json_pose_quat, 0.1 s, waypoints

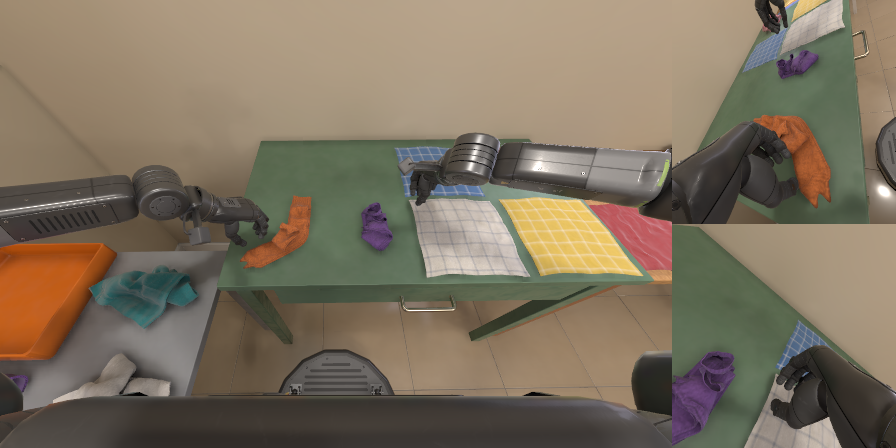R 503 -214 967, 0 -1 -100, 100 1 0, 20, tips 15 29 124, 21 64 125, 4 65 125, -13 65 121, -28 67 109. L 394 208 934, -4 5 -100, -61 79 6, 28, tips 15 -25 124, 21 -69 125, 4 -69 125, -12 -69 122, -27 -71 109. Base. Head 0 52. Camera 75 1 1414, 60 0 -80, 0 -100 0
{"right": {"position": [0.503, -0.214, 0.967], "rotation": [0.000, 0.703, 0.711, -0.003], "gripper": 0.020, "thumb": [0.015, 0.029, 0.124], "index": [0.021, 0.064, 0.125], "middle": [0.004, 0.065, 0.125], "ring": [-0.013, 0.065, 0.121], "little": [-0.028, 0.067, 0.109]}, "left": {"position": [0.394, 0.208, 0.934], "rotation": [0.011, 0.325, -0.945, -0.029], "gripper": 0.028, "thumb": [0.015, -0.025, 0.124], "index": [0.021, -0.069, 0.125], "middle": [0.004, -0.069, 0.125], "ring": [-0.012, -0.069, 0.122], "little": [-0.027, -0.071, 0.109]}, "base": [0.000, 0.000, 0.000], "head": [-0.001, 0.907]}

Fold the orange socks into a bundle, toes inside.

{"right": {"position": [0.502, -0.215, 0.967], "rotation": [0.000, 0.702, 0.713, 0.002], "thumb": [0.015, 0.030, 0.124]}, "left": {"position": [0.374, 0.222, 0.905], "rotation": [0.002, 0.287, -0.958, -0.004]}, "head": [-0.004, 0.906]}
